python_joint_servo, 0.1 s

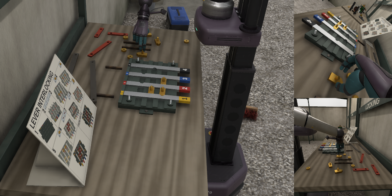R joints 85 92 67 105 -59 54 -81, 409 -128 58, 0 1 -100, 12 99 1, 37, tips 15 21 125, 23 73 125, 6 72 125, -10 40 66, -22 39 60. Torso joints 849. Base. Camera 410 1510 951, -2 -80 -60, -100 -2 5
arm.servo_j([1.479, 1.598, 1.163, 1.830, -1.025, 0.951, -1.409])
arm.gripper.move(0.037)
arm.move_thumb(0.015, 0.021, 0.125)
arm.move_index(0.023, 0.073, 0.125)
arm.move_middle(0.006, 0.072, 0.125)
arm.move_ring(-0.010, 0.040, 0.066)
arm.move_little(-0.022, 0.039, 0.060)
torso.move(0.849)
base.move(0.000, 0.000, 0.000)

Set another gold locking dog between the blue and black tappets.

arm.servo_j([1.469, 1.615, 1.147, 1.810, -1.034, 0.942, -1.421])
arm.move_ring(-0.010, 0.041, 0.066)
arm.move_little(-0.021, 0.039, 0.060)
